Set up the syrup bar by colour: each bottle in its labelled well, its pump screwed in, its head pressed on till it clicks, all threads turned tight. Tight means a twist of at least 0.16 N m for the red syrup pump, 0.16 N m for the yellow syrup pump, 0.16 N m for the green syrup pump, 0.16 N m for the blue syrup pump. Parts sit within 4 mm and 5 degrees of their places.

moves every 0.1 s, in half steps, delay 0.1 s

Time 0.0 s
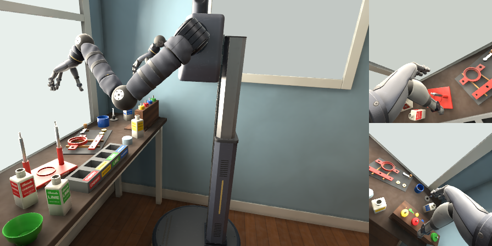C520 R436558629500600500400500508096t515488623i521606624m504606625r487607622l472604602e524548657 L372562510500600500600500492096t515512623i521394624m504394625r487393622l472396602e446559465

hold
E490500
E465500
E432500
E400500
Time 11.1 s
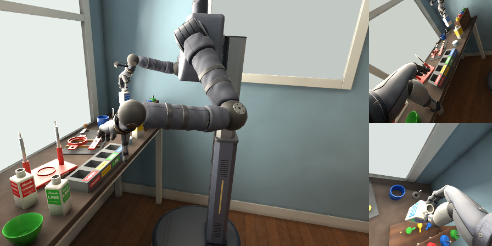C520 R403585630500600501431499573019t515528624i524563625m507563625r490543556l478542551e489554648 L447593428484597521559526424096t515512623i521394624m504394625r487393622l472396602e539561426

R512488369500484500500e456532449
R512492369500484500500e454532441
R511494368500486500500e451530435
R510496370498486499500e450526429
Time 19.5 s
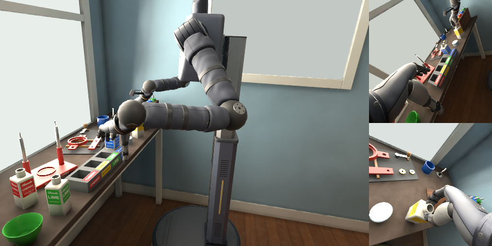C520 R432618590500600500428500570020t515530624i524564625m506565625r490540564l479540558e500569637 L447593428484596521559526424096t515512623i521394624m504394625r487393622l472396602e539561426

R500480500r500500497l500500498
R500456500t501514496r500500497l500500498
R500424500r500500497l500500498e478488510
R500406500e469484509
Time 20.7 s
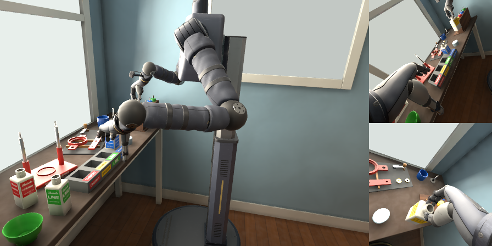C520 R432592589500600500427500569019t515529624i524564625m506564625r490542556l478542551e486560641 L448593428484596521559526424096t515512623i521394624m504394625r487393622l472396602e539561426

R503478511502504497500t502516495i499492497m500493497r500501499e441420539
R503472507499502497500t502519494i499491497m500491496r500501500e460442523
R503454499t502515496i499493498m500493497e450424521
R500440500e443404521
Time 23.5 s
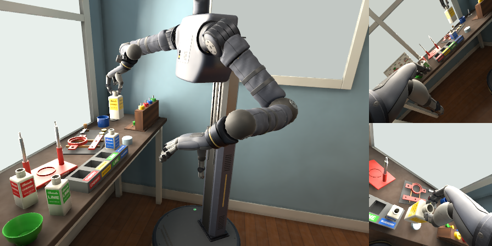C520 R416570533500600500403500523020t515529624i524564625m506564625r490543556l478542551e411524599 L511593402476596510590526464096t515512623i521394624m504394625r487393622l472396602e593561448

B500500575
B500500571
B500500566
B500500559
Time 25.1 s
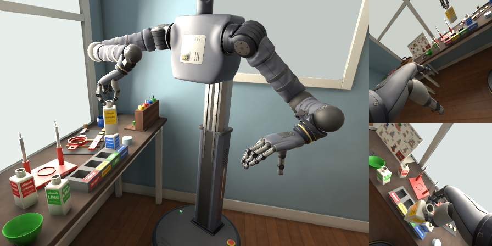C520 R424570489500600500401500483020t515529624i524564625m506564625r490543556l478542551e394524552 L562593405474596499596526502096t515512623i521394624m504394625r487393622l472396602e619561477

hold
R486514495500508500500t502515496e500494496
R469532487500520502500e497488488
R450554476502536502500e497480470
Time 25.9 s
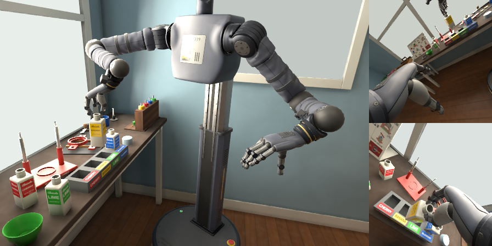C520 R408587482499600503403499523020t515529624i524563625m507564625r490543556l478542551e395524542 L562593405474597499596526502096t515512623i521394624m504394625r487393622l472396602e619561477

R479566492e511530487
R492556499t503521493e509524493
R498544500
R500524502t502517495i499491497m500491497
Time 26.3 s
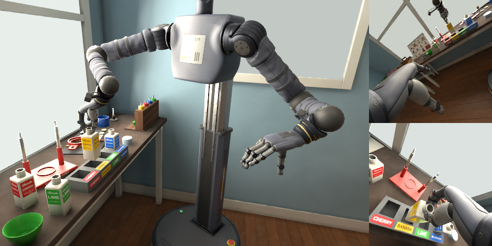C520 R403601480499600503405498532019t515529624i523564625m506564625r490543556l478542551e397530540 L562593405474597499596526502096t515512623i521394624m504394625r487393622l472396602e619561477

R500506500t502514496i499492497m500493497
hold
hold
R504506500498506500500
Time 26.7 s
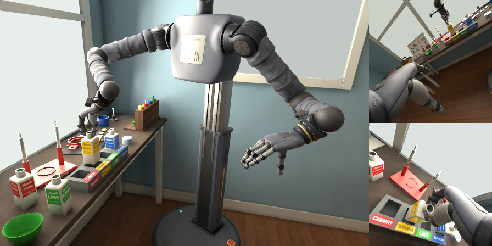C520 R403603480499600503405498532020t515529624i524563625m506564625r490543556l478542551e397530540 L562593405474596499596526502096t515512623i521394624m504394625r487393622l472396602e619561477

R506516499498512500500
R504522500498510500500
R500526498
R500536500
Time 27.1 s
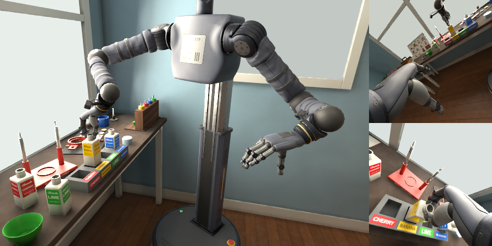C520 R404606480499600501407498538020t515529624i524563625m506564625r490543556l478542551e398533539 L562593405474596499596526502096t515512623i521394624m504394625r487393622l472396602e619561477

R500546502
R500538500
R502526500
R500512500
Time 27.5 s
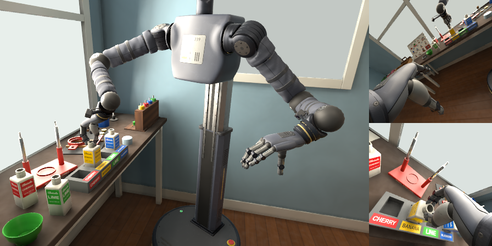C520 R404615480499600501407498538020t515529624i524563625m506564625r490543556l478542551e400537538 L562593405474596499596526502096t515512623i521394624m504394625r487393622l472396602e619561477

hold
hold
Rt502511497i499495499m500495498
Rt501504499i500498499m500498499
Rt500499500i500501500m500501500
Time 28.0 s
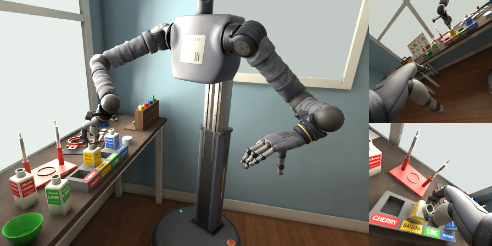C520 R404616480499600501407498538021t515528624i524564625m506564625r490543556l478542551e400538538 L562593405474596499596526502096t515512623i521394624m504394625r487393622l472396602e619561477

R500500500t500498500i500502500m500502500
Rt500497500i500503500m500503500
Rt500496500i500504500m500504500
Rt500489500i500512500m500512500r500498503l501498502
Rr500497504l500499502
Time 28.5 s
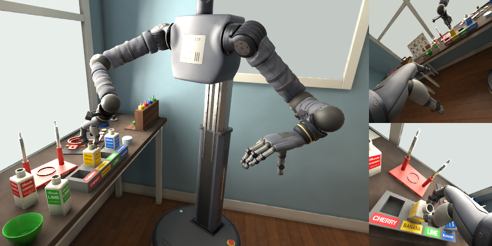C520 R404616480499600501407498538029t515524624i524568625m506568625r490543556l478542551e400538538 L562593405474596499596526502096t515512623i521394624m504394625r487393622l472396602e619561477

Rr500499505l501498506
Rr500499503l500499504
Rr500500502
Rr500500502l500500502
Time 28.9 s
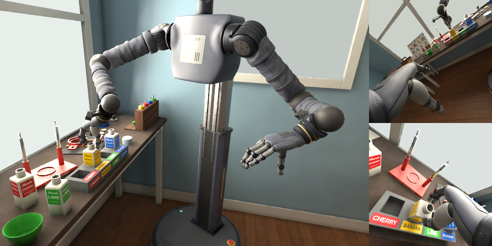C520 R404616480499600501407498538048t515515624i524578625m506578625r490540562l478539556e400538538 L562593405474596499596526502096t515512623i521394624m504394625r487393622l472396602e619561477

Rr500500502
Rr500500502
R500496500r500500502l501500502
R500480500r500500502e492484501
R493462495500496498500r500500502
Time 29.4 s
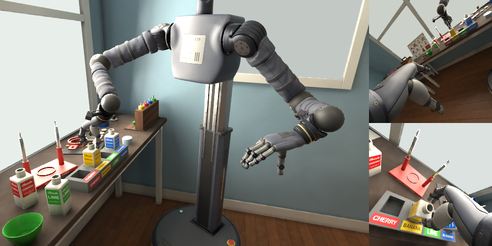C520 R404614480499600501407498537048t515515624i524578625m506578625r490541565l479539559e400536538 L562593405474596499596526502096t515512623i521394624m504394625r487393622l472396602e619561477

R471462464500478498500
R448472432500458500500
R432484410500446500500e494466476
R425490400500440500500e496466474
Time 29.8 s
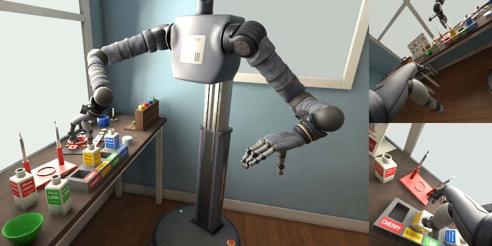C520 R394608468499600501401499512048t515515624i524578625m506578625r490540566l479539560e398530536 L562593405474596499596526502096t515512623i521394624m504394625r487393622l472396602e619561477

R421490399498442500500e500474472
R423490400498444500500e505486465
R423490400498442500500e509488461
R423492400498440500500e514492453
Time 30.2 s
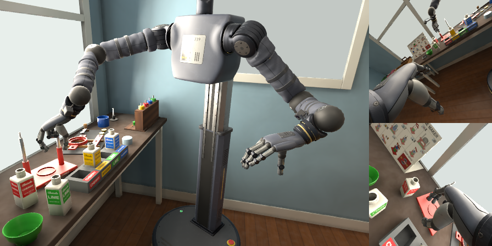C520 R378606446500600501405500469048t515515624i524578625m506578625r490540566l479539560e399526528 L562593405474596499596526502096t515512623i521394624m504394625r487393622l472396602e619561477

R425498404498442500500e523502444
R434504413498448500500e532512435
R455516442498464500500
R477524472498482500500
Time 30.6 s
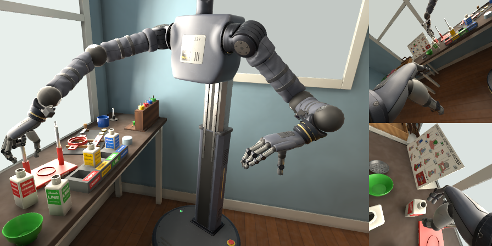C520 R364607429500600501422501437048t515515624i524578625m506578625r490540566l479539560e405527515 L562593405474597499596526502096t515512623i521394624m504394625r487393622l472396602e619561477

R493518491
R498506498498498502500
hold
hold
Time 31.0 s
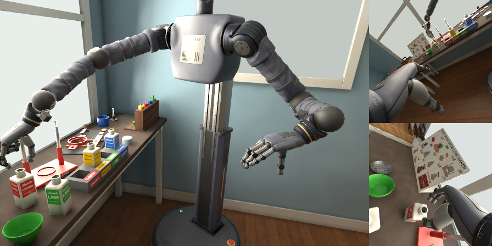C520 R363609428499600500424500435048t515515624i524578625m506578625r490540566l479539560e407529513 L562593405474596499596526502096t515512623i521394624m504394625r487393622l472396602e619561477

R500512498t500504500i500496500m500496500
R500522498t500505500m500495500
R500528498t500505500i500496500
R498530498i499500500m500499500
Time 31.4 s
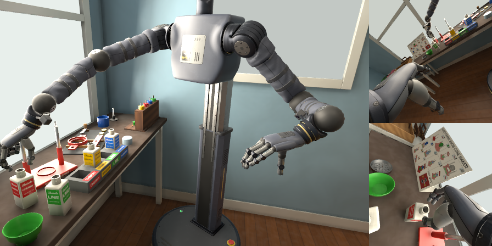C520 R363613427499600500424500435040t515519624i524574625m506574625r490540566l479539560e409532512 L562593405474596499596526502096t515512623i521394624m504394625r487393622l472396602e619561477

R498530498t501509499i499496500m500496499r500500498l500500499
R498522498t500502500i500499500m500499500r500499500l500499500
R500512500t501510498i500495500m500495499r500500499l500500498
Rt500497501i500500501m500501501r500500501l500500501
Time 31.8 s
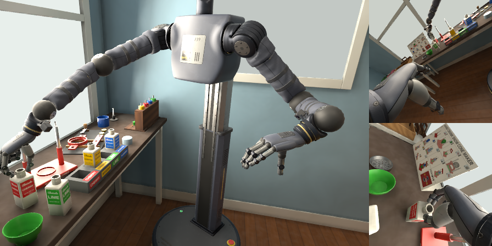C520 R363618427499600500424500435032t515525624i524572625m506571625r490540565l479539559e413535509 L562593405474596499596526502096t515512623i521394624m504394625r487393622l472396602e619561477

hold
Rt499494501i500502500
Rt500504500i500495500m500496500
Rt500506500i500494500m500490500
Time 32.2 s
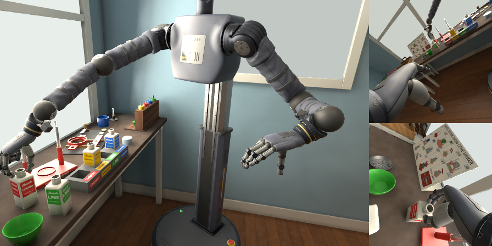C520 R363618427499600500424500435034t515523625i523571625m506572625r490540566l478539560e413535509 L562593405474596499596526502096t515512623i521394624m504394625r487393622l472396602e619561477

Rm500495500
Rt500505500i500494500m500495500
Rt500503499i500497499m500498499
Rt500509497i500495498m500495498r500500498l501500498
Rt501515495i499493497m500493497r500500497
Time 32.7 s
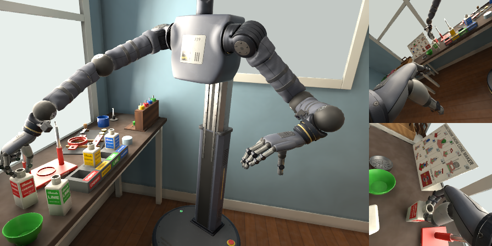C520 R363618427499600500424500435022t515528625i524565626m506565625r490540566l478539560e413535509 L562593405474596499596526502096t515512623i521394624m504394625r487393622l472396602e619561477

Rt501517495i499493498m500493497l501500497
R500498500i499492498m500492497r500500497l501500497
R500488500t501516495r500500497
R500472500t501517495l500500498
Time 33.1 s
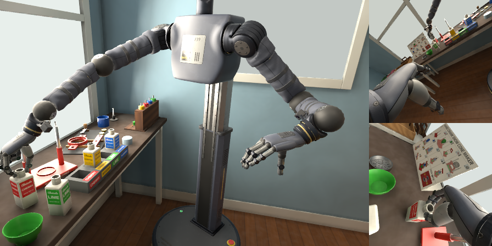C520 R363618427499600500424500435020t515530624i524565625m506564625r490540562l479539556e412535509 L562593405474596499596526502096t515512623i521394624m504394625r487393622l472396602e619561477

R498456500i498491498r500500497l500500498
R500448500m499491497l500500498
R500454500t502518494i498491497r500501497l500501498
R500468502l500501498e485476509
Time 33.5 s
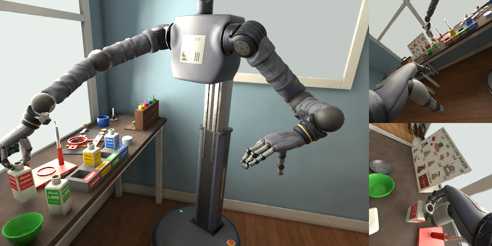C520 R363608427499600500424499435020t515530624i524564625m506564625r490540559l479539554e407529513 L562593405474596499596526502096t515512623i521394624m504394625r487393622l472396602e619561477

R502484500t502519494i499490497r500501498l500501498
Rm500491496r500501498
R500500500t501519494l500501499
Rt501520494r499501499
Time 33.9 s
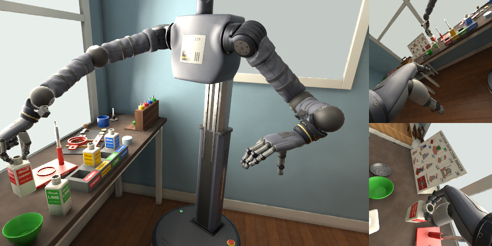C520 R363605427499600500424500435019t516530624i524564625m506564625r490541556l478541552e406527514 L562593405474596499596526502096t515512623i521394624m504394625r487393622l472396602e619561477

R500496500t501521493i498489497m500490496r499502499
R500478500500498500500
R504452502500494500500
R515424513498488500500
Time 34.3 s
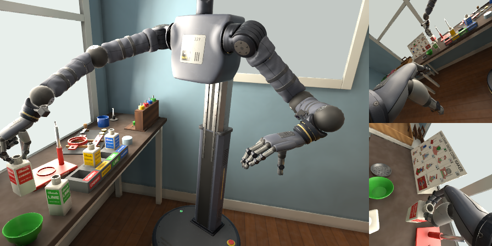C520 R363602427499600500425500434019t516530624i524564625m506564625r490543556l478541551e404525516 L562593405474596499596526502096t515512623i521394624m504394625r487393622l472396602e619561477

R531410529498482500500
R557436555500478500500e456452588
R583476577500478500500e462468598
R596504588500480500500e474490595
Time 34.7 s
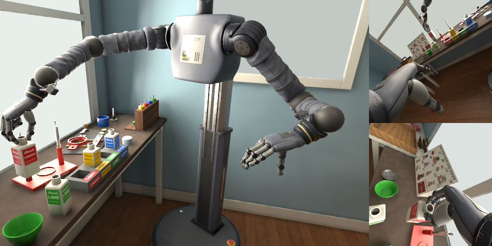C520 R372588435498600499434498424019t516530624i524564625m506564625r490543556l478541551e395515534 L562593405474596499596526502096t515512623i521394624m504394625r487393622l472396602e619561477

R598512586500482500500e484500590
R596516582500482500500e491504579
R589522578502484500500e496508567
R563536557502488498500e500514544
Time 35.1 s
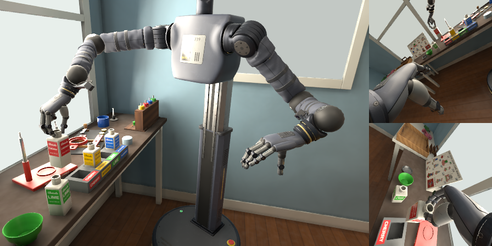C520 R392590453497600498445497416019t516530624i524564625m506564625r490543556l478541551e392516551 L562593405474596499596526502096t515512623i521394624m504394625r487393622l472396602e619561477

R535554531500492498500e504524518
R515558511
R504548502
R500528500
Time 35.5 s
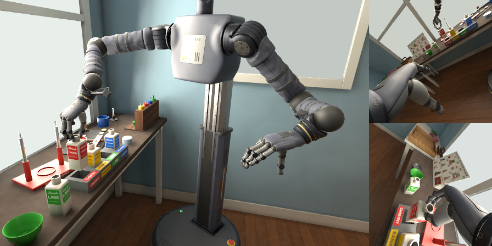C520 R399600459498600498449497414019t516530624i524564625m506564625r490543556l478541551e393521553 L562593405474596499596526502096t515512623i521394624m504394625r487393622l472396602e619561477

hold
hold
hold
R500508500500502498500
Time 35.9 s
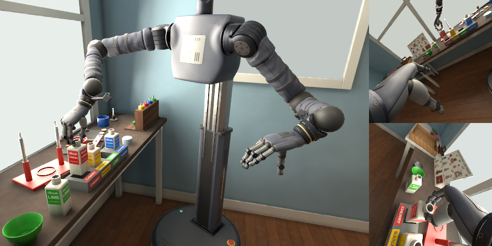C520 R399602459498600498449497414019t516530624i524564625m506564625r490543556l478541551e393522553 L562593405474596499596526502096t515512623i521394624m504394625r487393622l472396602e619561477

R500518500
R500524502500502498500
R500526502
R500536500
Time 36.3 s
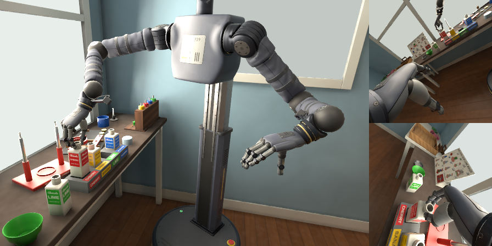C520 R399606459499600498448498415019t516530624i524564625m506564625r490543556l478541551e394525552 L562593405474596499596526502096t515512623i521394624m504394625r487393622l472396602e619561477

R502546500
R500542500
R500530500
R500514500
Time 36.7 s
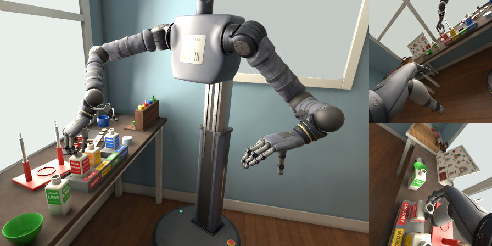C520 R399615459500600498448498415019t516530624i524564625m506564625r490543556l478541551e396530551 L562593405474596499596526502096t515512623i521394624m504394625r487393622l472396602e619561477

hold
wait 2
Rt501516495i498492497m500493497
R500502502t500505499i499497499m500498499
Rt500499500i500501500m500501500
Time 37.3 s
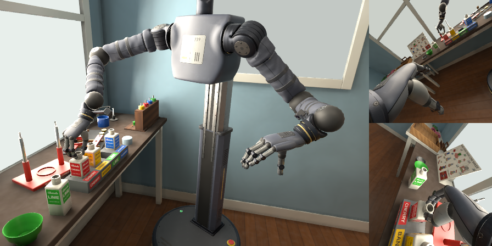C520 R399616459499600498448498415020t516530624i523565625m506564625r490543556l478541551e396530551 L562593405474596499596526502096t515512623i521394624m504394625r487393622l472396602e619561477

Rt500498500i500502500m500502500
Rt500497500i500503500m500503500
Rt500496500i500504500m500504500
R500500500t500488500i500512500m500512500r500498504l500499502
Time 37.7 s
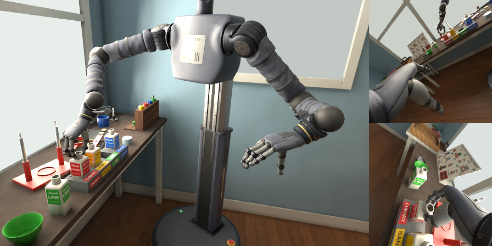C520 R399616459499600498448498415027t515526624i524568625m506568625r490543556l478541551e396530551 L562593405474596499596526502096t515512623i521394624m504394625r487393622l472396602e619561477

Rr500499504l501498505
Rr500498507l500499504
Ri500502500r500500504
Rl500500502
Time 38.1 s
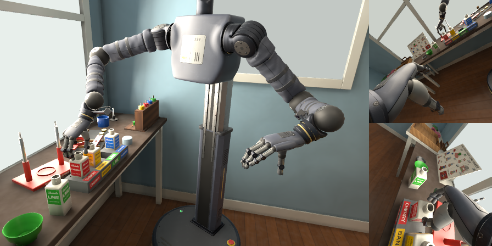C520 R399616459499600498448498415048t515516624i524579625m506578625r490541562l478540556e396530551 L562593405474596499596526502096t515512623i521394624m504394625r487393622l472396602e619561477

Rr500500502
Rr500500502
Rr500500502l501500502
R500496500r500500502
R500482500e494480499
R500464496500498500500r500499501l500500501e492472501
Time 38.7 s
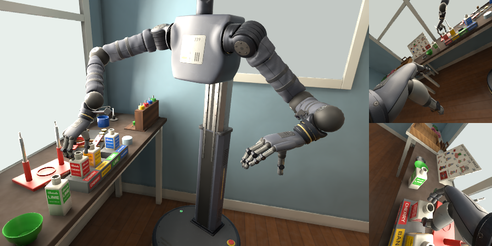C520 R399616459499600498448498415048t515515624i524578626m506578625r490541565l479540558e395529551 L562593405474596499596526502096t515512623i521394624m504394625r487393622l472396602e619561477

R498446480500490500500
R499442462502478500500l500499501
R498462430504462500500
R496488404502450500500
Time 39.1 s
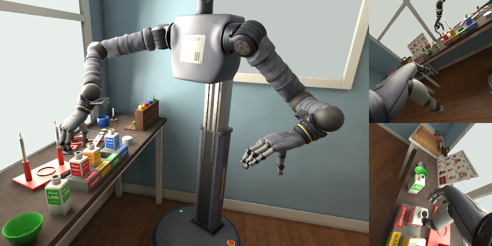C520 R399605453500600499458499409048t515515624i524578626m506578625r490540566l478539559e394521545 L562593405474596499596526502096t515512623i521394624m504394625r487393622l472396602e619561477

R496498406500454500500
R495498422500462500500
R496498434500466500500
R495498438500468502500
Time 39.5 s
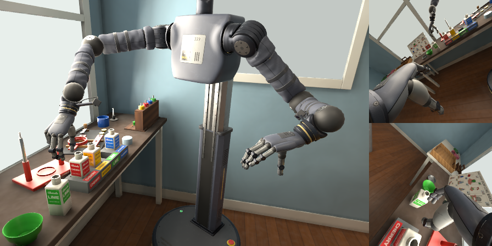C520 R398604434500600500490500401048t515515624i524578626m506578625r490540566l478539560e397516526 L562593405474597499596526502096t515512623i521394624m504394625r487393622l472396602e619561477

R497504440500466502500
R499508440500464500500e536570455
R500516452500472500500e539568460
R500528472500484500500e536552471
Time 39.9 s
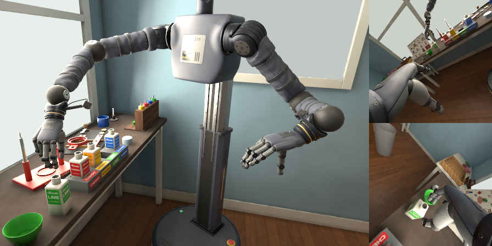C520 R398605421500600500514500401048t515515624i524578626m506578625r490540566l478539560e405528516 L562593405474597499596526502096t515512623i521394624m504394625r487393622l472396602e619561477

R499526490e522532482
hold
hold
R500498500
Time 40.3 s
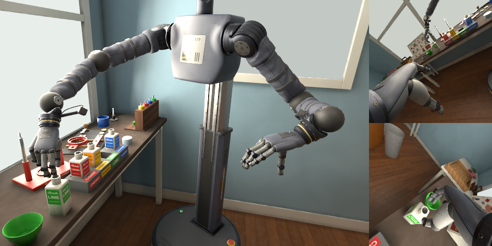C520 R398609419500600500518500402048t515515624i524578626m506578625r490540566l478539560e408532514 L562593405474596499596526502096t515512623i521394624m504394625r487393622l472396602e619561477

hold
R500506498t500505500i500495500m500495500
R498514498
R500522500i500495500m500495500
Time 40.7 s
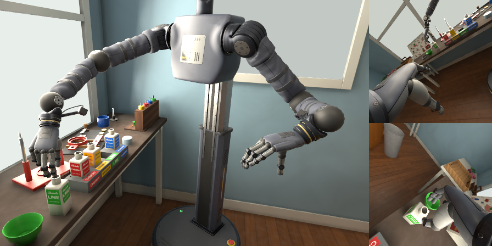C520 R397611419500600500518500402041t515518624i524575626m506575625r490540566l478539560e409533513 L562593405474596499596526502096t515512623i521394624m504394625r487393622l472396602e619561477

R500528500i500498500m500499500
R498530498t500509499i500495499m500496499r500500499l501501499
R498526498t500502500i500498500m500499500r501500500l501500500
R500518500t500510498i499494499m500494499r500500498l501500498
